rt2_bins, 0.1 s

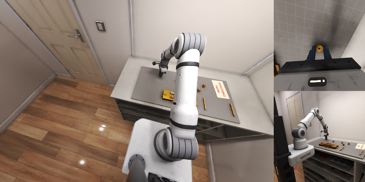R 661 102 885, 0 0 -100, 95 30 0, 25. Base. Camera -9 168 1574, 52 14 -84, 26 -97 0

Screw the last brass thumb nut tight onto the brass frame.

0 127 127 136 128 128 129 254 128 128 128
